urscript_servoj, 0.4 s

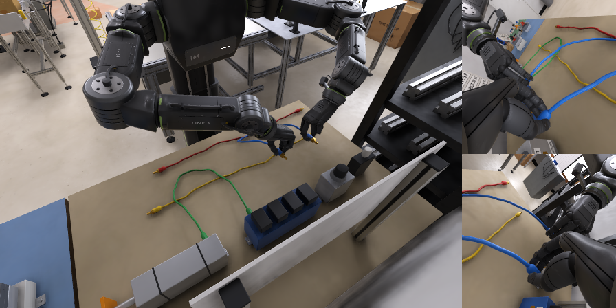R joints 85 31 -98 97 94 -41 -33, 510 11 987, 19 4 -98, -1 100 4, 9, tips 12 29 105, 21 51 105, 6 51 105, -8 36 47, -19 35 43. L joints 76 51 -86 99 105 -51 -58, 513 131 988, 19 -4 -98, 4 100 -4, 10, tips 13 -29 103, 19 -52 105, 6 -51 105, -9 -36 47, -18 -35 43. Torso joints 784. Base. Camera 828 -323 1505, -57 30 -77, 51 86 -4
servoj([1.4788, 0.5451, -1.7073, 1.6932, 1.6451, -0.7085, -0.5697]) # right
rq_move(227) # right
set_thumb([0.012, 0.029, 0.105]) # right
set_index([0.021, 0.051, 0.105]) # right
set_middle([0.006, 0.051, 0.105]) # right
set_ring([-0.008, 0.036, 0.047]) # right
set_little([-0.019, 0.035, 0.043]) # right
servoj([1.3239, 0.8936, -1.4960, 1.7349, 1.8352, -0.8960, -1.0051]) # left
rq_move(225) # left
set_thumb([0.013, -0.029, 0.103]) # left
set_index([0.019, -0.052, 0.105]) # left
set_middle([0.006, -0.051, 0.105]) # left
set_ring([-0.009, -0.036, 0.047]) # left
set_little([-0.018, -0.035, 0.043]) # left
set_torso([0.784])
set_base([0.000, 0.000, 0.0000])

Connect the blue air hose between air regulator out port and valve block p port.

servoj([1.3384, 0.4725, -1.7242, 1.4930, 1.6751, -0.6333, -0.7563]) # right
rq_move(255) # right
set_thumb([0.016, 0.051, 0.096]) # right
set_index([0.018, 0.040, 0.101]) # right
set_middle([0.005, 0.039, 0.100]) # right
set_little([-0.018, 0.035, 0.043]) # right
servoj([1.2005, 0.7928, -1.5116, 1.5379, 1.8445, -0.8204, -1.1732]) # left
rq_move(255) # left
set_thumb([0.015, -0.048, 0.096]) # left
set_index([0.018, -0.043, 0.102]) # left
set_middle([0.004, -0.041, 0.101]) # left
set_ring([-0.009, -0.036, 0.046]) # left
set_base([0.000, 0.000, -0.0002])
